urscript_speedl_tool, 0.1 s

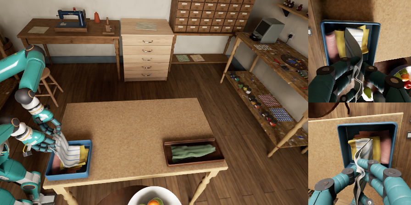R -436 782 475, 30 93 19, -94 33 -12, 0, tips 0 -6 146, 12 4 147, -12 5 147. L -442 780 561, 35 93 -12, 93 -33 13, 0, tips 0 6 146, 12 -6 147, -12 -4 148. Base. Camera 1000, 5 69 72, 100 -7 0

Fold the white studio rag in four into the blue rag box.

speedl(in_tool([0.010, 0.060, 0.039, -0.14, 0.00, 0.02]), a=5) # right
rq_move(255) # right
set_thumb([0.000, 0.000, 0.000]) # right
set_index([0.000, 0.000, 0.000]) # right
set_middle([0.000, 0.000, 0.000]) # right
speedl(in_tool([0.008, -0.063, 0.038, 0.14, 0.01, -0.03]), a=5) # left
rq_move(255) # left
set_thumb([0.000, 0.000, 0.000]) # left
set_index([0.000, 0.000, 0.000]) # left
set_middle([0.000, 0.000, 0.000]) # left
set_base([0.000, 0.000, 0.00])
